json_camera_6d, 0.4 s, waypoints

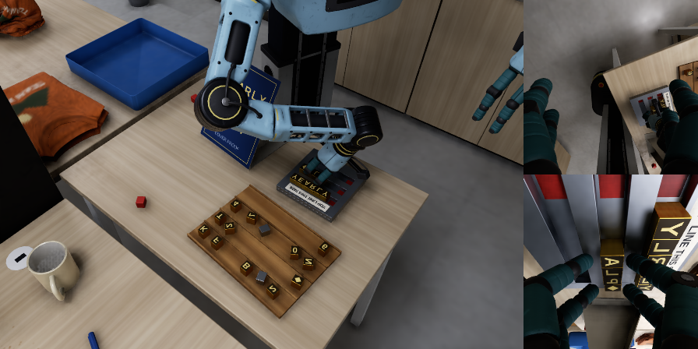R 141 -10 1069, -33 41 85, -63 58 -52, 32, tips 19 -25 131, 19 23 130, -19 21 131, -19 -21 131. L 443 -116 741, 0 66 75, -88 36 -32, 112, tips 19 66 131, 19 -66 131, -19 -66 131, -19 66 131. Base. Camera 836, 0 -67 -75
{"right": {"position": [0.141, -0.010, 1.069], "rotation": [0.705, 0.706, -0.067, -0.629, 0.579, -0.519], "gripper": 0.032, "thumb": [0.019, -0.025, 0.131], "index": [0.019, 0.023, 0.130], "middle": [-0.019, 0.021, 0.131], "ring": [-0.019, -0.021, 0.131]}, "left": {"position": [0.443, -0.116, 0.741], "rotation": [0.475, 0.657, -0.585, -0.880, 0.355, -0.315], "gripper": 0.112, "thumb": [0.019, 0.066, 0.131], "index": [0.019, -0.066, 0.131], "middle": [-0.019, -0.066, 0.131], "ring": [-0.019, 0.066, 0.131]}, "base": [0.000, 0.000, 0.000]}

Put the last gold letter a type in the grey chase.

{"right": {"position": [0.140, -0.014, 1.063], "rotation": [0.704, 0.707, -0.066, -0.630, 0.578, -0.519], "gripper": 0.036, "thumb": [0.019, -0.022, 0.131], "index": [0.019, 0.030, 0.132], "middle": [-0.019, 0.021, 0.130], "ring": [-0.019, -0.022, 0.131]}, "left": {"position": [0.443, -0.116, 0.741], "rotation": [0.475, 0.657, -0.585, -0.880, 0.356, -0.315], "gripper": 0.112, "thumb": [0.019, 0.066, 0.131], "index": [0.019, -0.066, 0.131], "middle": [-0.019, -0.066, 0.131], "ring": [-0.019, 0.066, 0.131]}, "base": [0.000, 0.000, 0.000]}
